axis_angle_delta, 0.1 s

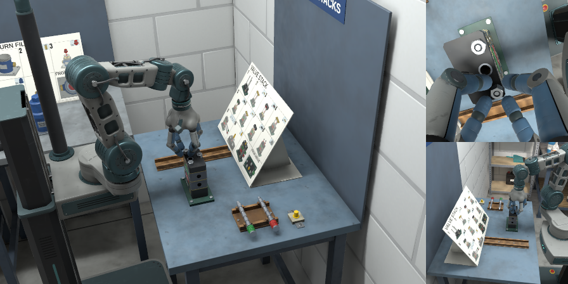R 334 -102 155, 0 0 -100, -37 93 1, 27, tips 0 -23 157, 23 0 158, 0 23 158, -23 0 158. Base. Camera 3 -1466 1080, 25 80 -54, 94 -33 -5

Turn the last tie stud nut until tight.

rotation: 0.00 -0.02 1.00 27.5; gripper: 2.7; thumb: 0.0 0.0 0.0; index: 0.0 0.0 0.0; middle: 0.0 0.1 0.0; ring: 0.0 0.0 0.0
base: 0.0 0.0 0.0
